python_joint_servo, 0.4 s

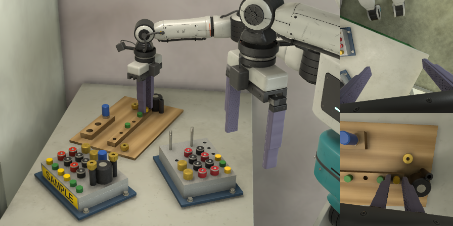R joints 96 86 -102 62 -87 85 31, 353 -691 42, 0 0 -100, -83 -56 0, 28. L joints 139 13 -111 74 -43 97 -125, 437 57 343, 0 0 -100, 0 100 0, 128. Torso joints 320. Base. Camera 946 826 894, -36 -80 -47, -91 40 1
right.servo_j([1.678, 1.509, -1.773, 1.087, -1.521, 1.490, 0.549])
right.gripper.move(0.028)
left.servo_j([2.422, 0.227, -1.933, 1.295, -0.752, 1.696, -2.176])
left.gripper.move(0.128)
torso.move(0.320)
base.move(0.000, 0.000, 0.000)

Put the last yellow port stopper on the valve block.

right.servo_j([1.674, 1.504, -1.775, 1.080, -1.517, 1.484, 0.547])
right.gripper.move(0.008)
